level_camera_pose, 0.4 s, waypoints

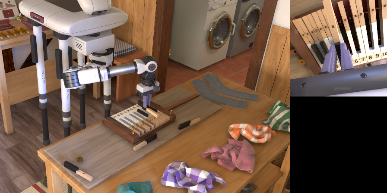R 71 914 1510, 1 100 -1, -77 0 -64, 10. Base. Camera 1043, 3 50 87, 100 -7 0
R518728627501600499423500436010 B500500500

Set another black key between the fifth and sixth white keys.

R514736625500600499430500428007
